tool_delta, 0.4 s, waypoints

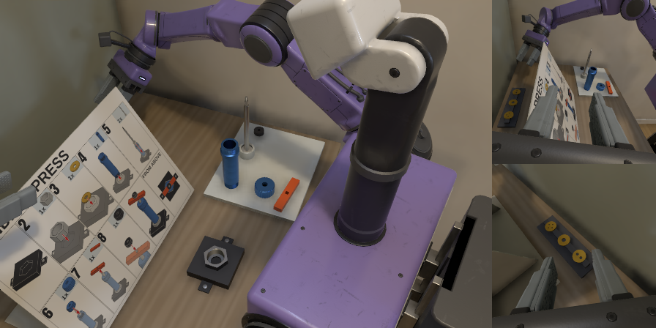R -322 716 821, -61 67 -43, -57 0 82, 46. L -334 531 428, 49 31 81, 85 0 -52, 42. Base. Camera 871, 0 74 67, 100 1 0

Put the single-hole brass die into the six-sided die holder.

R501471628512516489500 L500500500 B500500500
